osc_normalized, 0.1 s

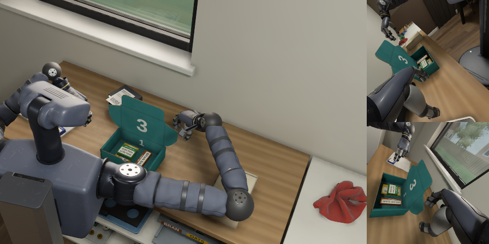R 449 -321 1007, 15 14 -98, 72 67 21, 45, tips 15 17 124, 24 77 125, 6 77 125, -10 40 66, -21 39 59. L 493 128 916, 0 0 -100, 26 97 0, 81, tips 15 1 124, 24 -94 125, 6 -94 125, -10 -41 66, -21 -39 60. Base. Camera -668 -455 2160, 71 8 -70, 20 -98 8

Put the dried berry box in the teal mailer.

[0.000, 0.000, 0.000, 0.000, 0.000, 0.000, 0.06, 0.000, 0.000, 0.000, 0.000, 0.000, 0.000, 0.000, 0.000, 0.000, 0.000, 0.000, 0.000, 0.000, 0.000, 0.000, 0.030, 0.151, -0.005, 0.006, 0.005, -0.095, -0.68, 0.000, 0.000, 0.000, 0.000, 0.000, 0.000, 0.000, 0.000, 0.000, 0.000, 0.000, 0.000, 0.000, 0.000, 0.000, 0.000, 0.000, 0.000]
